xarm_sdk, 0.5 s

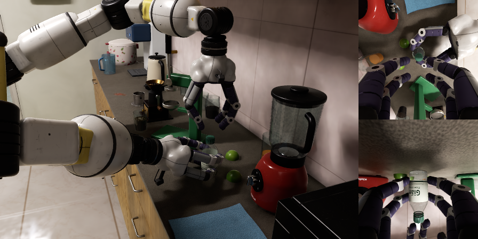R 841 289 60, 68 61 -41, -67 74 0, 49, tips 30 -37 234, 29 38 234, -29 36 233, -29 -36 233. L 838 316 205, 0 0 -100, -96 -29 0, 50, tips 29 38 234, 29 -38 235, -29 -37 235, -29 38 235. Camera 890 -661 627, -15 91 -40, 99 17 1
right.set_servo_cartesian([841.1, 289.2, 60.1, -179.8, 66.1, -137.8])
right.set_gripper_position(206)
right.move_thumb(29.5, -36.6, 233.5)
right.move_index(29.5, 38.0, 233.9)
right.move_middle(-29.5, 36.4, 233.2)
right.move_ring(-29.5, -35.5, 233.1)
left.set_servo_cartesian([837.8, 316.5, 204.9, 179.8, -0.1, -73.3])
left.set_gripper_position(212)
left.move_thumb(29.5, 37.9, 234.5)
left.move_index(29.5, -37.9, 234.8)
left.move_middle(-29.5, -37.2, 234.7)
left.move_ring(-29.5, 37.9, 234.7)

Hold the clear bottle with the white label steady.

right.set_servo_cartesian([841.1, 283.6, 60.1, -179.7, 66.0, -137.8])
right.set_gripper_position(146)
right.move_thumb(29.5, -18.1, 227.3)
right.move_index(29.5, 10.7, 224.9)
right.move_middle(-29.5, 11.4, 225.0)
right.move_ring(-29.5, -11.5, 225.1)
left.set_servo_cartesian([837.8, 316.8, 205.1, 179.8, 0.0, -73.3])
left.move_index(29.5, -38.1, 234.8)
left.move_middle(-29.5, -37.3, 234.8)
left.move_ring(-29.5, 38.1, 234.7)
